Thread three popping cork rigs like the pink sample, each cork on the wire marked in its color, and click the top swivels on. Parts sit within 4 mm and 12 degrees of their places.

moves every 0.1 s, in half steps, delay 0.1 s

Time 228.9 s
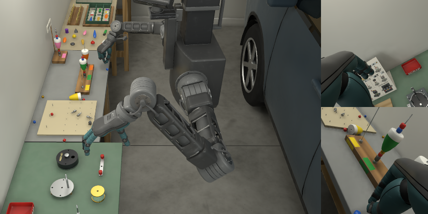C540 R430830742499600495420496440000t515539624i517552625m506544570r490540562e529764730 L470709451501600501599499516096t515512623i521394624m504394625r487393622e553727453

R488500521490492488500
R486506523487490486500t500497500e429480503
R486508525487490484500e418484497
R493512520487490486500i500501500e424498488
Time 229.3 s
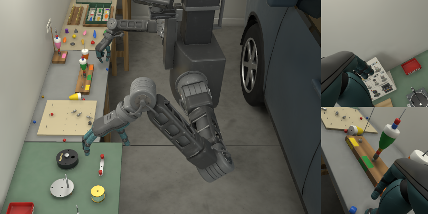C540 R428830746507599488423498436011t515529624i515564625m506544574r490540566e517762731 L470709452501600501599499516096t515512623i521394624m504394625r487393622e553727453

R499518506489492486500
R503520495492492489500
R503516493495494493500
hold
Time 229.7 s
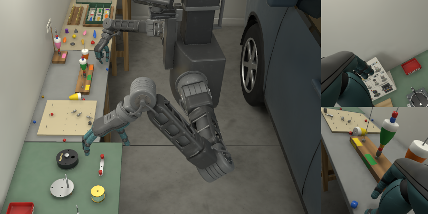C540 R427833748517597481427500432011t515528624i515565625m506544574r490540566e504762727 L470709451501600501599499516096t515512623i521394624m504394625r487393622e553727453

R500504500500500498500
hold
hold
R504504491
